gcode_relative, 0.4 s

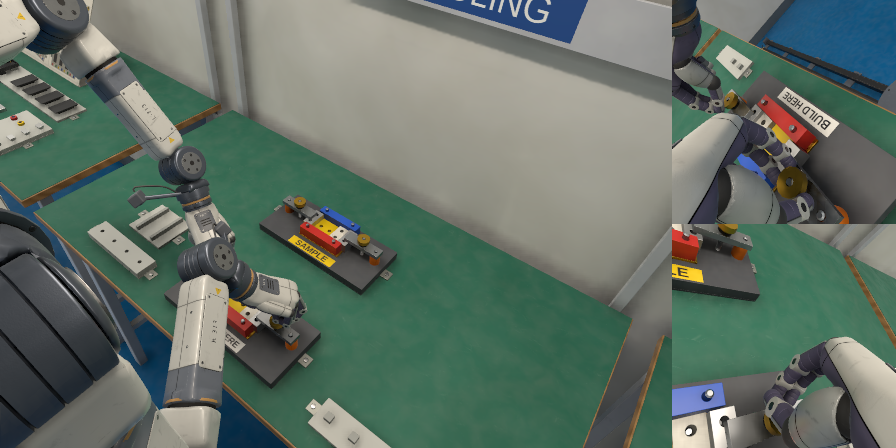R 421 -105 77, 0 0 -100, 75 -66 1, 0, tips 29 51 116, 23 62 125, 7 63 124, -10 41 60, -22 40 54. L 420 91 74, 0 0 -100, 31 95 0, 23, tips 24 -28 124, 23 -69 126, 4 -62 125, -11 -43 56, -22 -41 51. Base. Camera 74 -478 832, 58 42 -70, 62 -78 4

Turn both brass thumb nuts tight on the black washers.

T1 G91 G1 X0.3 Y-0.2 Z-0.1 A0.1 B0.1 C15.3 S51.0
T1 M100 (thumb) -7.5 -22.6 -0.7
T1 M100 (index) 0.7 2.2 0.0
T1 M100 (middle) -1.3 2.9 0.5
T1 M100 (ring) 0.0 -0.3 2.0
T1 M100 (little) -0.3 -0.6 2.4
T2 G91 G1 X-0.2 Y0.2 Z-0.4 A-0.2 B-0.1 C13.1 S35.4
T2 M100 (thumb) -6.7 3.7 0.1
T2 M100 (index) 1.1 -1.3 -0.2
T2 M100 (middle) 1.3 -9.2 0.2
T2 M100 (ring) 0.3 2.0 5.7
T2 M100 (little) 0.0 1.6 4.7
